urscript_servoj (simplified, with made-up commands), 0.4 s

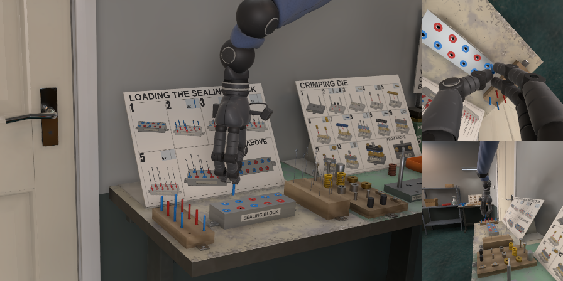R joints 121 15 -122 100 -57 28 78, 758 29 133, -3 8 -100, -11 99 9, 0, tips 0 -10 176, 15 10 178, -15 7 178. Torso joints 568. Base. Camera 167 1181 559, 47 -84 -26, -87 -50 3
servoj([2.1197, 0.2654, -2.1289, 1.7404, -1.0020, 0.4938, 1.3689])
rq_move(255)
set_thumb([0.000, -0.010, 0.176])
set_index([0.015, 0.010, 0.178])
set_middle([-0.015, 0.007, 0.178])
set_torso([0.568])
set_base([0.000, 0.000, 0.0000])

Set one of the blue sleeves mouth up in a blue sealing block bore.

servoj([2.1245, 0.3688, -2.1646, 1.8374, -0.9991, 0.4472, 1.3380])
rq_move(254)
set_thumb([0.000, -0.009, 0.176])
set_index([0.015, 0.008, 0.177])
set_base([0.000, 0.000, -0.0001])
